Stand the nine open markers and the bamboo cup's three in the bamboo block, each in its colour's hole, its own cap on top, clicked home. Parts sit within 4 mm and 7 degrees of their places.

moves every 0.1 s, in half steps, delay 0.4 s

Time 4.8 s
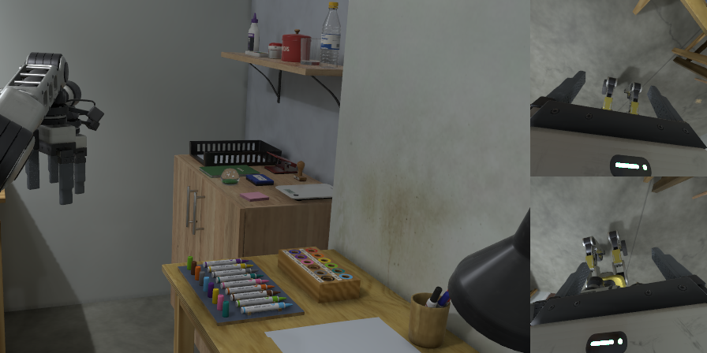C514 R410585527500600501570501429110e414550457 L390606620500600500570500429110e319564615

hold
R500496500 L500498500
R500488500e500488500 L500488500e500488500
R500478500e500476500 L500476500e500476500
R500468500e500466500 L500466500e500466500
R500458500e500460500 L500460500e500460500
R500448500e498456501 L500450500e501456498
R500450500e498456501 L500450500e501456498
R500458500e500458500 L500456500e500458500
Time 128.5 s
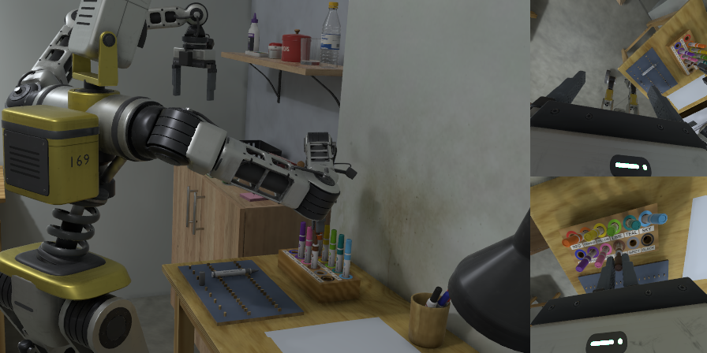C514 R542630636508600503537500407013e531587563 L456557689500600500581500442110e387515673

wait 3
R500518500e501498498
R500534500
R500536500
R500530500
R500524500
R499524498
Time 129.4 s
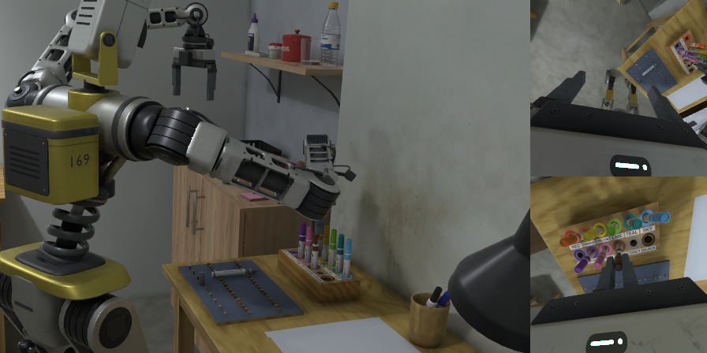C514 R541633636508600503537500407013e530588563 L456557689500600500581500442110e387515673

R499524498
hold
hold
hold
R499512496
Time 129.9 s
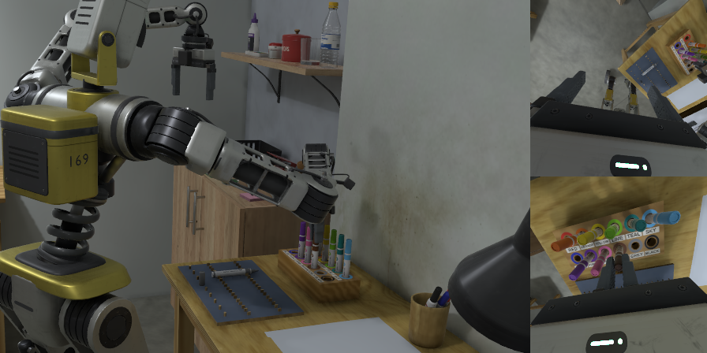C514 R541637637508600504537501407013e530589563 L455557689500600500581500442110e387515673

R499502496498498501512
R499500498
R500498500
hold
R500494500
R498476501
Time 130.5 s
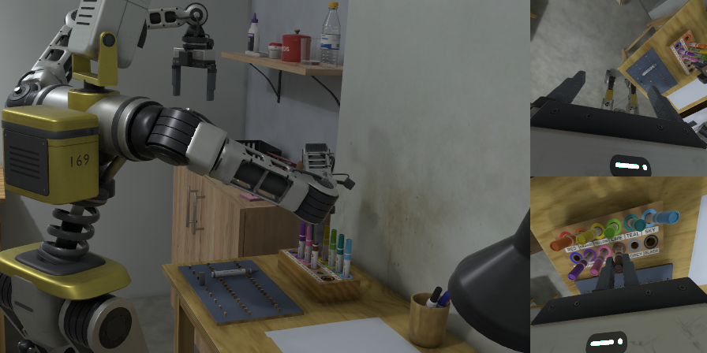C514 R541637636508600503538500408025e530589563 L456557689500600500581500442110e387515673

R494456502499500502500
R482452501498500507500
R467466502495500512500
R447498506491502517500
R427530508489502524500
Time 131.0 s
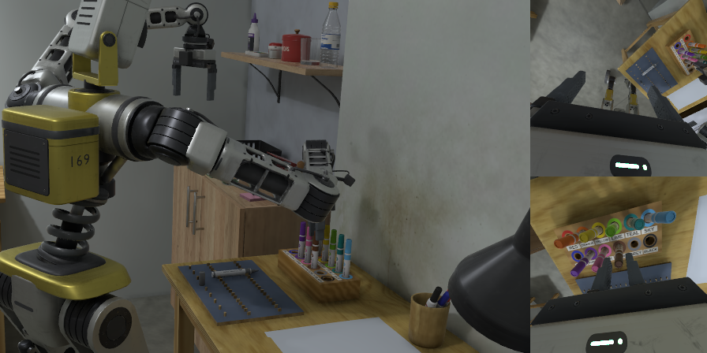C514 R540630636507600503538500408025e530587563 L456557689500600500581500442110e387515673

R406556508487500531500
R394566507486500536500
R388570509484500536500
R390570509484500536500
R398568508485500534500
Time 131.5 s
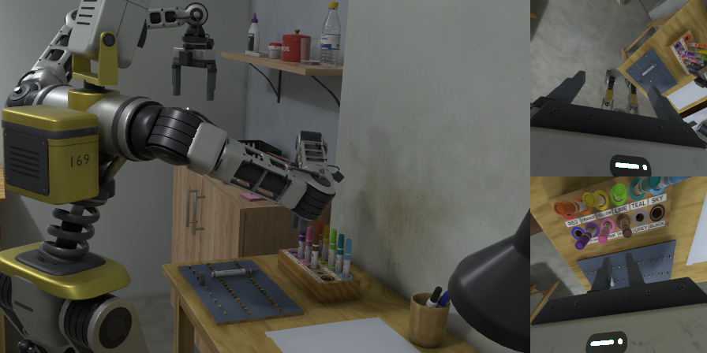C514 R521635638485599494538500407025e527591569 L456557689500600500581500442110e387515673

R412562508488500531500
R443548505493500519500
R473534502497500509500
R492516500
hold
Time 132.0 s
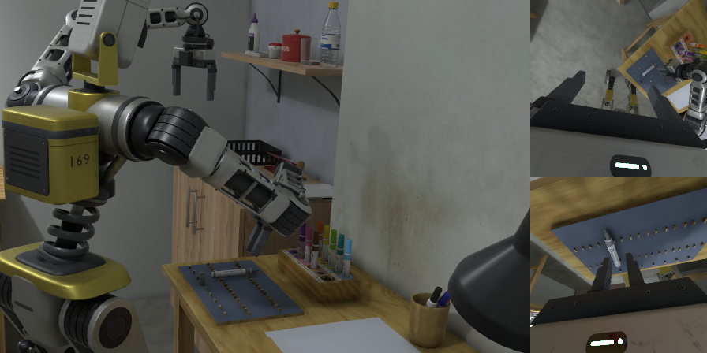C514 R496652641457589482538500407025e516603578 L456557689500600500581500442110e387515673

R502500499
hold
hold
hold
R500516500
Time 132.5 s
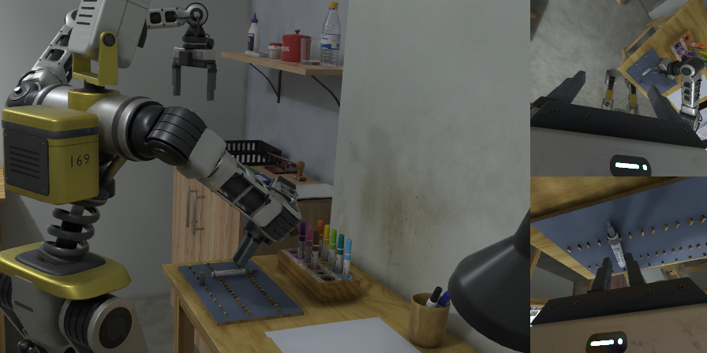C514 R493656641453586481538500407025e513605579 L456557689500600500581500442110e387515673

R500530500
R500532500e497502503
R500524500e499500502
R500514500
hold
R500500500
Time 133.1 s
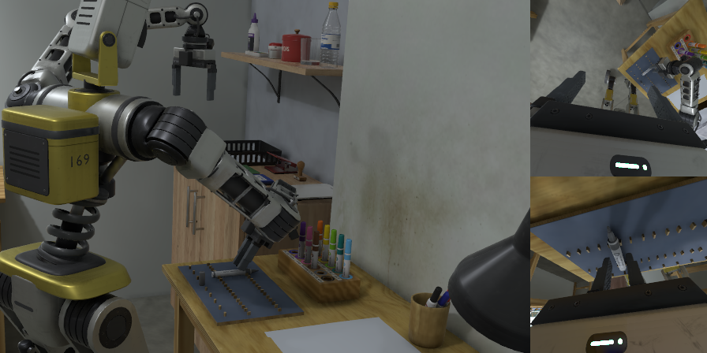C514 R493661641453586481538500407025e512606580 L456557689500600500581500442110e387515673

R500500500500500500475
hold
hold
hold
hold
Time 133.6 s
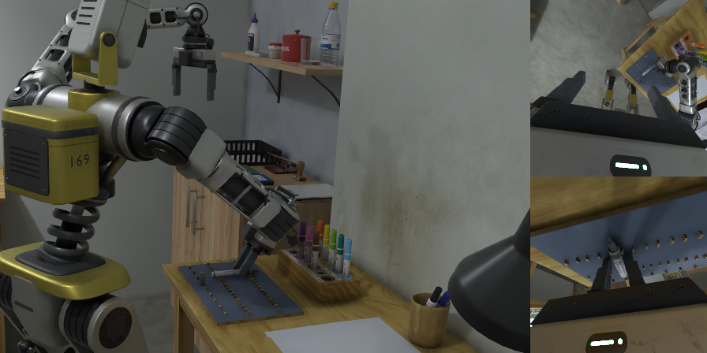C514 R493663641453586481538500407015e512606580 L456557689500600500581500442110e387515673

hold
R502478499501500498500
R508458500503500495500
R533446498509500481500
R559442495514500464500
R577442491521500452500
R584448487523500445500
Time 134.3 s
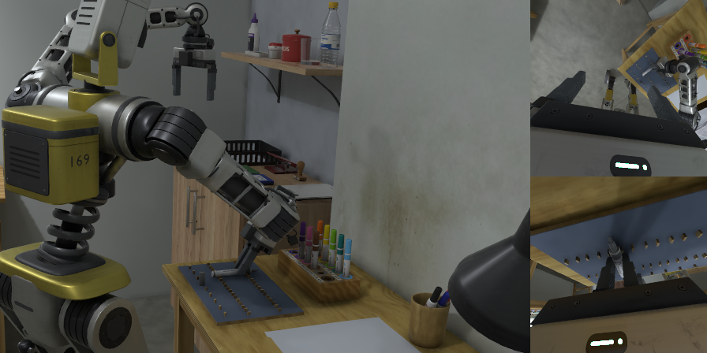C514 R493660641455587482538500407014e514605579 L456557689500600500581500442110e387515673

R583450485524500440500
R581452486526500440500
R578456482526500440500
R576458481526500440500
R571462480526500440500
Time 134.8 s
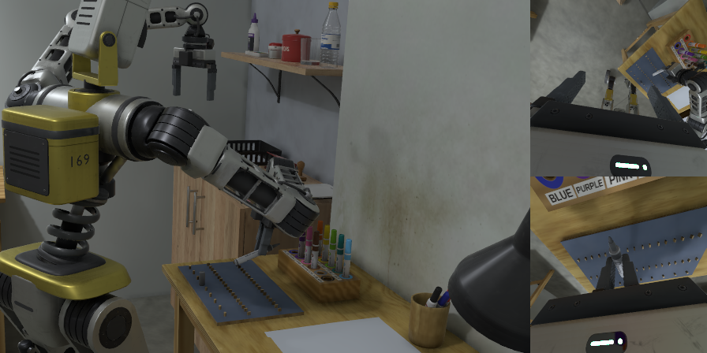C514 R511645638493600497538500407014e525597567 L456557689500600500581500442110e387515673

R569466479526500440500
R566472478524500440500e510486451
R561476479524500442500e506490456
R551494482521500452500
R537514484516500464500
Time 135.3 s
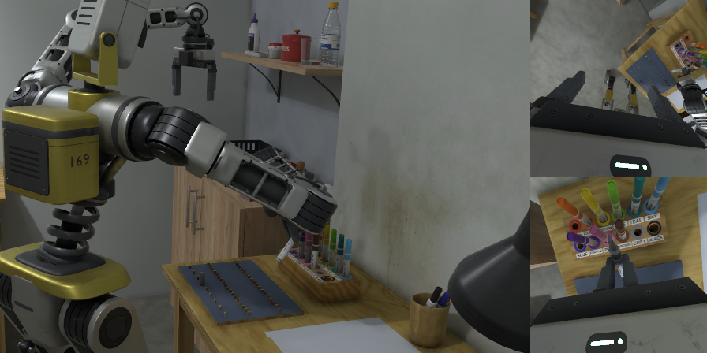C514 R531634633548585520538500407014e530592553 L456557689500600500581500442110e387515673

R522526491510500478500
R510528497503500491500
R502518499501500498500
hold
hold
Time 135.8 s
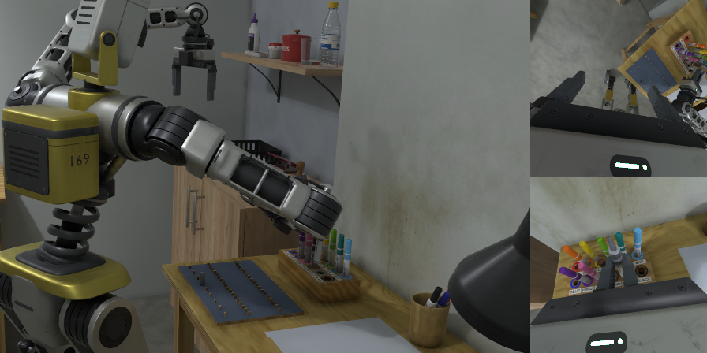C514 R545633628579551532538500407014e529593544 L456557689500600500581500442110e387515673

R500500500
R500502500
R500510500
R500520500
R501536502
R500546500
